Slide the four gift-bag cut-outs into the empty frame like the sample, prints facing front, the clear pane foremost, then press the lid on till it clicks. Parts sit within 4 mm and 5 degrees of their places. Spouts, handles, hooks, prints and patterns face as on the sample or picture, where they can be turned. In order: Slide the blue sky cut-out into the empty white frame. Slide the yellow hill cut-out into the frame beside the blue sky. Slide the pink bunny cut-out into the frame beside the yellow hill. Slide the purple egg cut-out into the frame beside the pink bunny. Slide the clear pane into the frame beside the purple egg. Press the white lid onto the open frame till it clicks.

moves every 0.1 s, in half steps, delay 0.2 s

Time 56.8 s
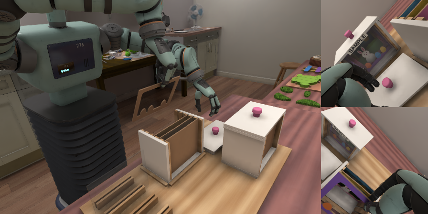C526 R501542374475594524558534426000t513534604i514546606m506537558e425486361 L538583407500600500428500570038t513486604i518436605m504435605e516541498

R496502498496500503500
R499500502496500503500
R500500504495500504500
R500500504
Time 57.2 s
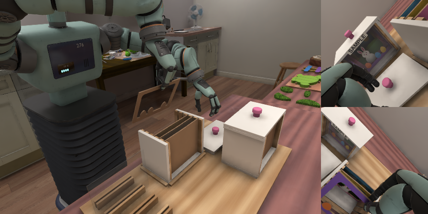C526 R501543374475594523557534426000t513534604i514546606m506537558e425487362 L538583407500600500428500570038t513486604i518436605m504435605e516541498

R502500505
hold
hold
R496498500
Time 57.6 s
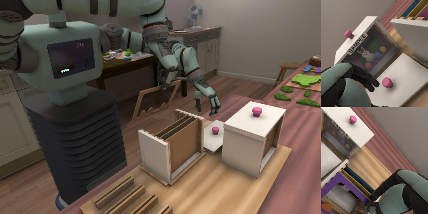C526 R501544375473594521557533425000t513534604i514546606m506537558e427487364 L538583407500600500428500570038t513486604i518436605m504435605e516541498

hold
hold
R497494501
R496490500
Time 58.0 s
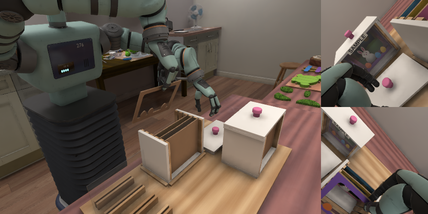C526 R501544375473594521557533425000t513534604i514546606m505537558e427487364 L538583407500600500428500570038t513486604i518436605m504435605e516541498

R496488498
R495486497501500498500
R494484499504500497500
R492484498505500496500
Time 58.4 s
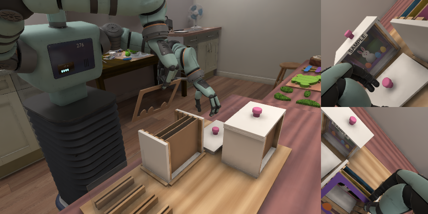C526 R501543375473594521557533425000t513534604i514546606m505537558e427486364 L538583407500600500428500570038t513486604i518436605m504435605e516541498

R493490496
R495494497502500496500
hold
R497496501
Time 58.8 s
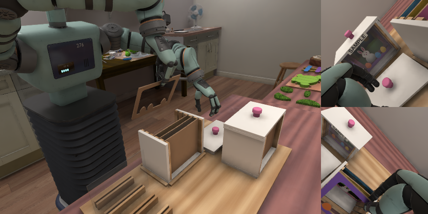C526 R501541374475594523558534426000t513534604i514546606m505537558e425486362 L538583407500600500428500570038t513486604i518436605m504435605e516541498

hold
hold
R497496501502498501500
R496498500504498502500
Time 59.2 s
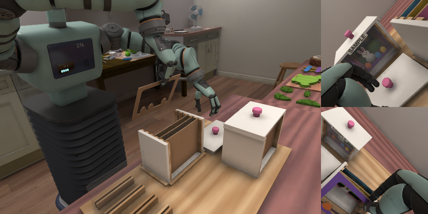C526 R501540374476594524558534426000t513534604i514546606m506537558e424486362 L538583407500600500428500570038t513486604i518436605m504435605e516541498

R496498500504496505500
R497498501504496505500
R497498501504496505500
R497498501505496507500
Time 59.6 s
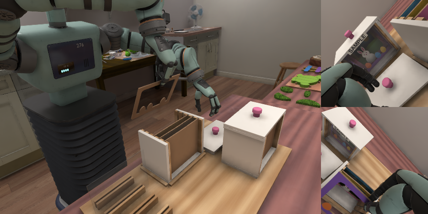C526 R501540374473593525559537428000t513534604i514546606m506537558e425486362 L538583407500600500428500570038t513486604i518436605m504435605e516541498

hold
R497498501501498503500
R496498500502498501500
hold
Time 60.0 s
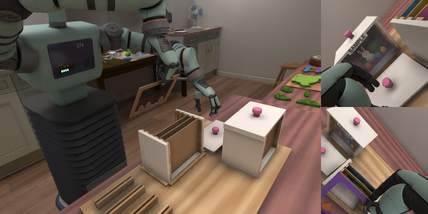C526 R501541374469591528559541430000t513534604i514546606m505537558e426487363 L538583407500600500428500570038t513486604i518436605m504435605e516541498

hold
R497496501
hold
R497498501
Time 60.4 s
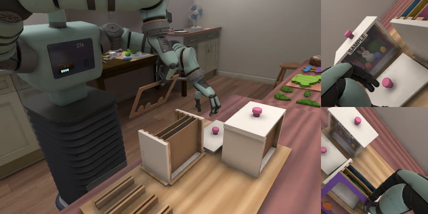C526 R501541374468591528559542431000t513534604i514546606m505537558e426487363 L538583407500600500428500570038t513486604i518436605m504435605e516541498

R498500499
R496502498
R496502498
R498502499500502500500
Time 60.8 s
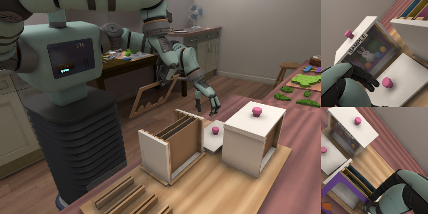C526 R501541374468591528559542431000t513534604i514546606m505537558e427487363 L538583407500600500428500570038t513486604i518436605m504435605e516541498

R497504501
R496504500
R496504500
R496502500497500501500
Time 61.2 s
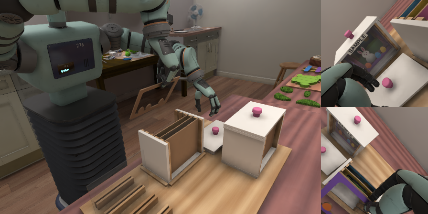C526 R501542374468590528558542431000t513534604i514546606m505537558e427488363 L538583407500600500428500570038t513486604i518436605m504435605e516541498

R496502500496500503500
R497500501495500504500
R500500504495500504500
R502502505
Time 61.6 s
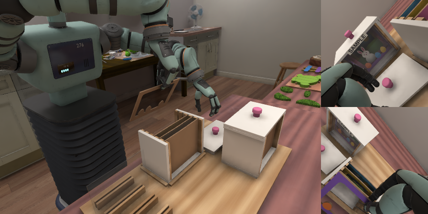C526 R501543374467591527558542430000t513534604i514546606m506537558e427488363 L538583407500600500428500570038t513486604i518436605m504435605e516541498

R503502504499500502500
hold
hold
hold
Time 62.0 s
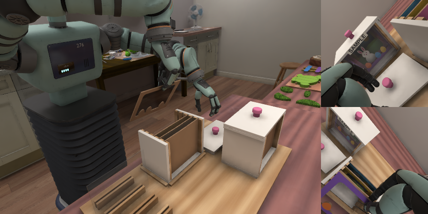C526 R502544375465590525557542429000t513534604i514546606m506537558e429489366 L538583407500600500428500570038t513486604i518436605m504435605e516541498

R496514498
R500534496502500501500
R503552495504500505500
R501564494504500505500
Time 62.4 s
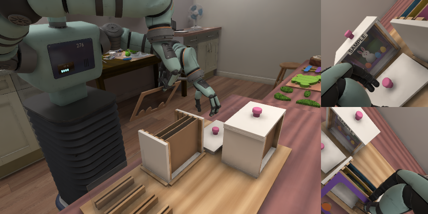C526 R502546375465590525557542429000t513534604i514546606m505537558e430489366 L538583407500600500428500570038t513486604i518436605m504435605e516541498

R500568496
R496566498
R496558500500500500500
R497550501t500502500
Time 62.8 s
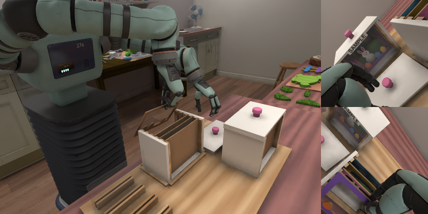C526 R503560373462588527555545430000t513534604i514546606m506537558e432498365 L539583407500600500428500570038t513486604i518436605m504435605e516541498

R497536501t500501500i500498500
R496522500t501500500i500499500
R496512500t501500500i500498499
Rt501499500i500499499
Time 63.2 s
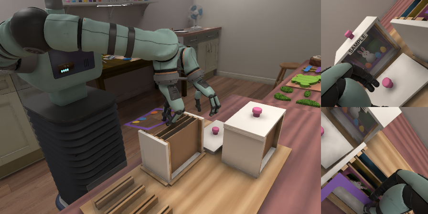C526 R503571374462588527555546430000t511532605i513549607m506537558e434504364 L538583407500600500428500570038t513486604i518436605m504435605e516541498

Rt501499499i500501499
Rt502496499i500506498m500500501
Rt502496499i499508498m500500502
Ri499508496m500500503
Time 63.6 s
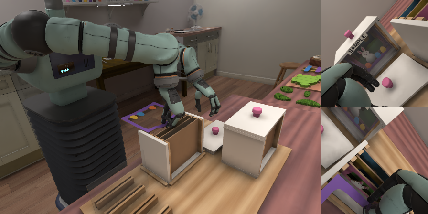C526 R503573373462588527555546430001t511529605i513547606m505537558e434505364 L538583407500600500428500570038t513486604i518436605m504435605e516541498

R496496498i499509498
R497486496m500500502
R497472496i499507501
R491452491499500497500t501500500i499505502
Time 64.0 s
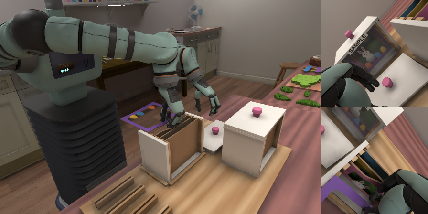C526 R503572374462588527556545430006t512525604i513551602m506537561e434505364 L538583407500600500428500570038t513486604i518436605m504435605e516541498

R483436481497500494500t500501500
R465448460492500486500i500498502
R448470437484498480500i500495501m500500501
R440486426481498476500
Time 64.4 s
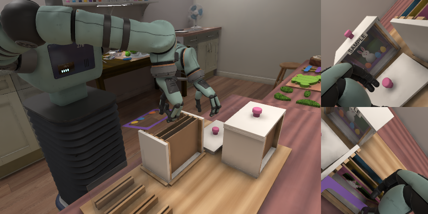C526 R501563371464590526556543430010t513525604i512558604m506537562e431499362 L539583407500600500428500570038t513486604i518436605m504435605e516541498

R439494424481500476500e417494439
R442496423481500476500
R443496425481498476500i500499500
R440496426481498476500
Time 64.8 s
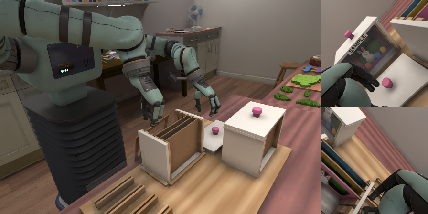C526 R490560355481597513563522426007t513526604i513553605m506537563e413493348 L538583407500600500428500570038t513486604i518436605m504435605e516541498

R442500427483500477500
R455518441488500484500
R469538460
R484538480498500499500
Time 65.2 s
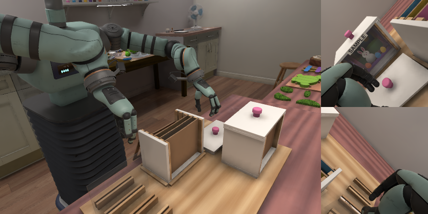C526 R479560338500600500566500425007t513526604i513552605m506537563e393493338 L538583407500600500428500570038t513486604i518436605m504435605e516541498

R494528494
R499514502
hold
hold
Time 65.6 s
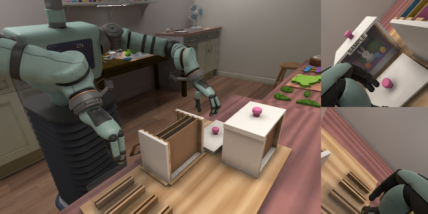C526 R475568332503600497566496425007t513526604i513552605m506537563e389498335 L538583407500600500428500570038t513486604i518436605m504435605e516541498

hold
hold
hold
hold
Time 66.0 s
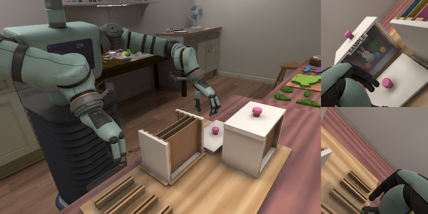C526 R475569332503600497566496425007t513526604i513552605m506537563e389498335 L538583407500600500428500570038t513486604i518436605m504435605e516541498

R501496503
hold
hold
hold
R489496517503502499500t500498500i500503500
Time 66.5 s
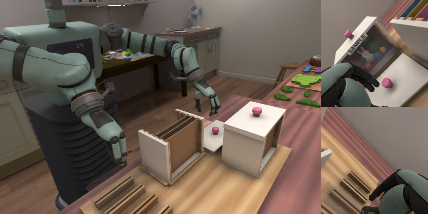C526 R475569332503600497566496425007t513526604i513552605m506537563e390498335 L538583407500600500428500570038t513486604i518436605m504435605e516541498

R479496530507506499500
R479496530516512500500
R482496524525516500500
R483498523528520499500
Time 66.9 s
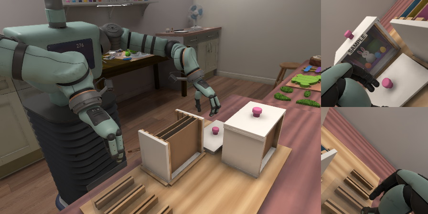C526 R473569336503600501563499423009t513524604i513555605m506537563e388498335 L538583407500600500428500570038t513486604i518436605m504435605e516541498

R486498522528520499500
R488500523528518499500
R489504524528518499500
R491508525528520499500
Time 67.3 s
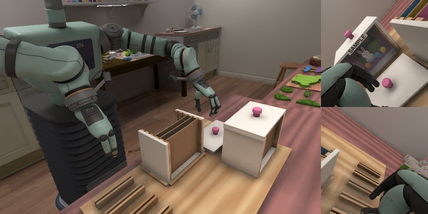C526 R470569341505598519553514416010t513524604i513555605m506537563e386498335 L538583407500600500428500570038t513486604i518436605m504435605e516541498

R494510524525520500500
R495514522527520501500
R497516521528520499500
R499518518526520498500
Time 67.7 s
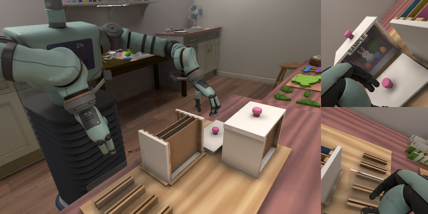C526 R468571347510591540538534414010t513524604i513555605m506537563e384501334 L538583407500600500428500570038t513486604i518436605m504435605e516541498

R502518517526518498500
R505520516528518499500
R505520516528520499500
R505520516528520499500
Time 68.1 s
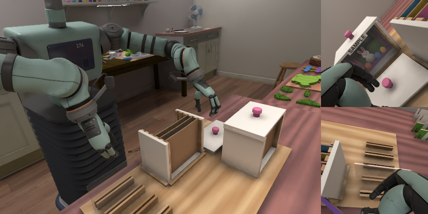C526 R469575352517581556526552418010t513524604i513555605m506537563e384506333 L538583407500600500428500570038t513486604i518436605m504435605e516541498

R505520516526518498500
R505522516526518498500
R504522518523518499500
R506518519514512499500
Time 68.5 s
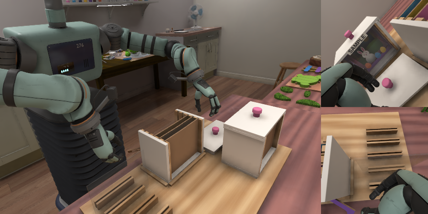C526 R471580355527567569514568428010t513524604i513555605m506537563e384512332 L538583407500600500428500570038t513486604i518436605m504435605e516541498

R507514520
R504508514
hold
hold
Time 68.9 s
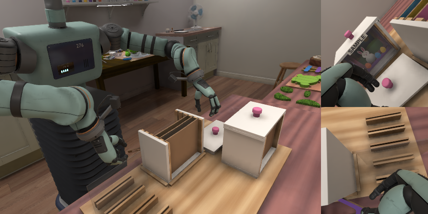C526 R472584359532561573510574434010t513524604i513555605m506537563e385517332 L538583407500600500428500570038t513486604i518436605m504435605e516541498

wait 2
R501502510
R505506516500498500500
R506508519
R506508519
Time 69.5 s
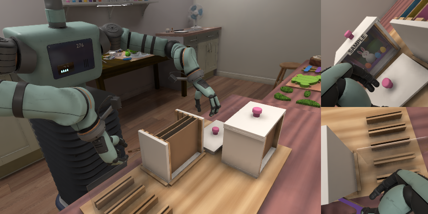C526 R472585360532561573510574434010t513524604i513555605m506537563e386517332 L538583407500600500428500570038t513486604i518436605m504435605e516541498

R505508516
R505506512
R502502508
hold
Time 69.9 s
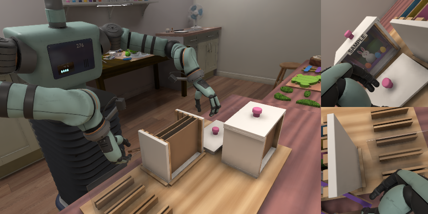C526 R474588364531561573510574434010t513524604i513555605m506537563e388519332 L538583407500600500428500570038t513486604i518436605m504435605e516541498

hold
R497496501t500502500i500498500
Rt500505500i500495500
hold
Rt500504500i501495500
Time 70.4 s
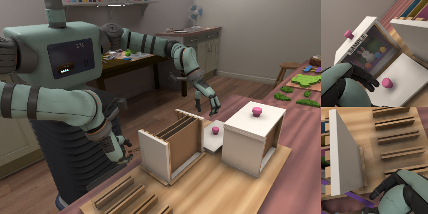C526 R474588365531561573510574434009t513525604i513554605m506537563e389519332 L538583407500600500428500570038t513486604i518436605m504435605e516541498

Rt500504500i501495500
Rt500504500i501495500
Rt500504500i500495500
Rt499504500i500495500
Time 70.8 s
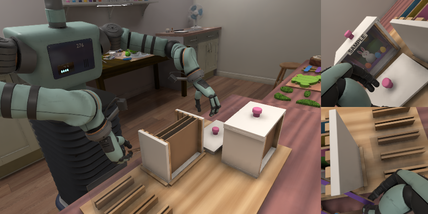C526 R474588365531561573510574434000t513530604i514548606m506537563e389519332 L538583407500600500428500570038t513486604i518436605m504435605e516541498

Rt499504500i500496499
Rt500501499
Rt501505498i501494498m500500498
Rm500500497
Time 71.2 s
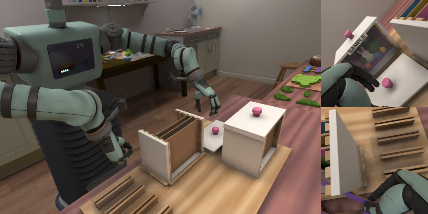C526 R474588365531561573510574434000t512532605i514545606m506537563e389519332 L538583407500600500428500570038t513486604i518436605m504435605e516541498

Rt501506498
Rm500500497
Rm500500497
hold
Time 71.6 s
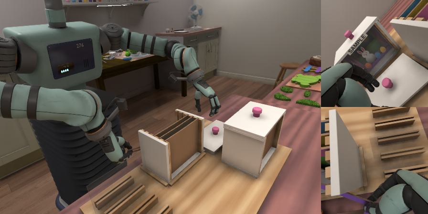C526 R474588365531561573510574434000t513533604i514544606m506537560e389519332 L538583407500600500428500570038t513486604i518436605m504435605e516541498

Rm500500497
R499496502498500499500
R499488506495500502500
R501480510489500503500
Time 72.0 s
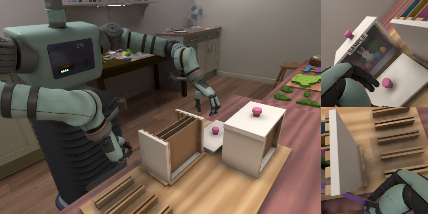C526 R474588365531561573510574434000t513533604i514544606m506537556e389519332 L538583407500600500428500570038t513486604i518436605m504435605e516541498

R501478514485500503500
R501476514482500504500
R500476516481500501500
R499476518481500501500
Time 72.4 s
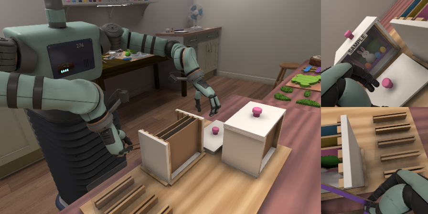C526 R475585366530568567509568427000t513533604i514544606m506537556e391516333 L538583407500600500428500570038t513486604i518436605m504435605e516541498

R498478520480498498500
R497482519480496496500
R499484515479492497500
R501484514478488499500
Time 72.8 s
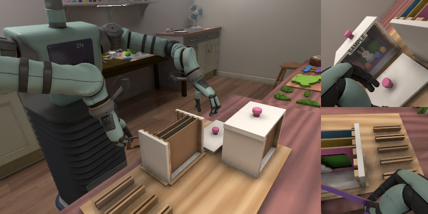C526 R475581370531577556510556418000t513533604i514544606m506537556e395510334 L538583407500600500428500570038t513486604i518436605m504435605e516541498

R502484513477484501500
R503484511476480503500
R505486512474480502500
R504488509474480502500
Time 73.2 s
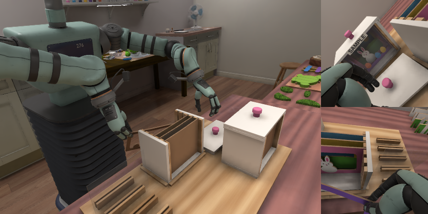C526 R475578372526586545519541411000t513533604i514544606m506537556e399506337 L538583407500600500428500570038t513486604i518436605m504435605e516541498

R504490509473478504500e531470522
R504490509473478504500e530474521
R502490508476480503500e526482519
R502492505476480503500
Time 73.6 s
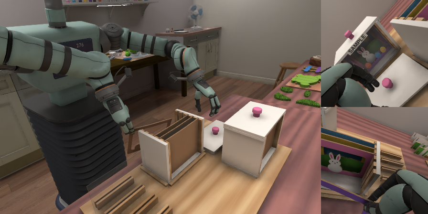C526 R476576373518594530534522409000t513533604i514544606m506537556e405500341 L538582407500600500428500570038t513486604i518436605m504435605e516541498

R502492505476480503500
R502494505476482503500
R500498504478484502500
R497498501482484499500
